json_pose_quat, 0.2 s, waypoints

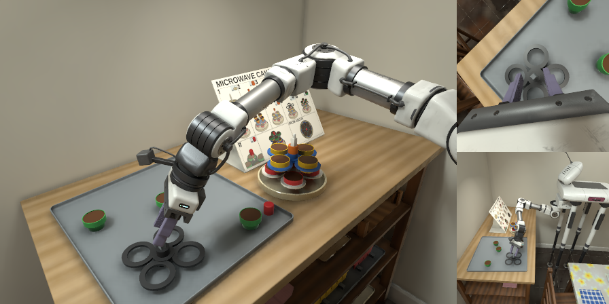R 620 437 82, 25 44 -87, 87 -49 0, 42. Base. Camera 179 615 482, 69 -56 -46, -65 -76 -4
{"arm": {"position": [0.620, 0.437, 0.082], "rotation": [0.131, -0.834, -0.487, -0.224], "gripper": 0.042}, "base": [0.000, 0.000, 0.000]}

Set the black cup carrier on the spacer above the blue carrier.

{"arm": {"position": [0.620, 0.437, 0.081]}}
